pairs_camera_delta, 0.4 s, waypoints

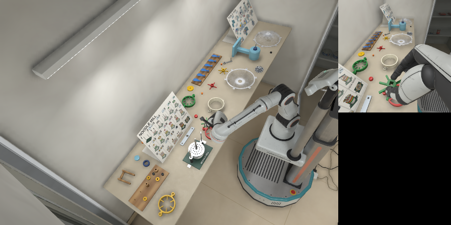R 256 57 1529, -32 19 93, 65 -67 36, 11, tips 22 43 176, 22 86 178, 10 64 89, -14 61 80, -31 59 72. Base. Camera 1527, -16 -58 -80

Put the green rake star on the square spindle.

position x=-72 y=+101 z=-85 rotation rx=-1.1 ry=-4.1 rz=-4.8 grip=-11 thumb thumb_x=+1 thumb_y=+10 thumb_z=-2 index index_x=+2 index_y=-10 index_z=-3 middle middle_x=+0 middle_y=+0 middle_z=+1 ring ring_x=+0 ring_y=+0 ring_z=+0 little little_x=+1 little_y=+0 little_z=+1 | base forward=+0 left=+0 turn_left=+0.0
